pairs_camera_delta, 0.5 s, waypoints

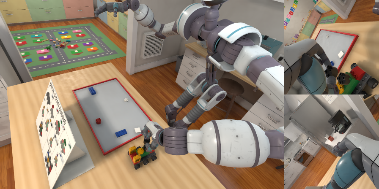R -249 -551 1042, -29 79 -54, -96 -21 20, 119, tips 21 -14 152, 30 130 154, 6 130 155. L 13 228 739, -45 67 58, 19 71 -68, 13, tips 24 -34 133, 26 -79 135, 9 -55 78. Base. Camera 783, 10 -73 -67

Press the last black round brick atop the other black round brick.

R: position x=-1 y=+1 z=+1 rotation rx=+0.0 ry=+0.1 rz=+0.0 thumb thumb_x=+0 thumb_y=+0 thumb_z=+0 | L: position x=+8 y=+19 z=+0 rotation rx=-0.3 ry=+0.3 rz=-0.5 grip=-13 thumb thumb_x=+2 thumb_y=-15 thumb_z=-6 index index_x=+3 index_y=+17 index_z=-7 middle middle_x=+0 middle_y=+0 middle_z=+0 | base forward=+0 left=+0 turn_left=+0.0
